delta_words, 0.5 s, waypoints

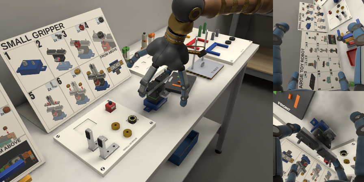R 60 448 677, -25 95 17, -61 -1 -80, 129, tips 0 -77 179, 115 0 177, 0 73 179, -115 0 177. L -342 201 161, 9 50 86, 96 19 -21, 195, tips 0 110 179, 110 0 179, 0 -110 179, -110 0 179. Camera 1387, -1 58 81, 100 1 0

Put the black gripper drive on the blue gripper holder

R left 8 up 24 near 3 ccw 4 tipright 1 open 11t500494500i511500495m500507500r489500495 L right 0 tipaway 0
